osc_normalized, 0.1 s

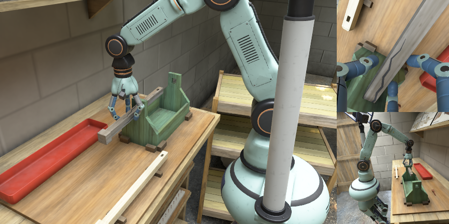R 443 80 179, -7 0 -100, 100 1 -7, 50, tips 0 -33 146, 28 16 147, -28 16 146. Base. Camera -56 798 676, 37 -79 -48, -89 -45 4

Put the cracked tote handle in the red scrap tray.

[0.003, -0.008, 0.004, 0.000, 0.000, 0.000, 0.53, 0.000, 0.070, -0.001, -0.062, -0.037, 0.000, 0.060, -0.037, 0.003, 0.000, 0.000, 0.000]
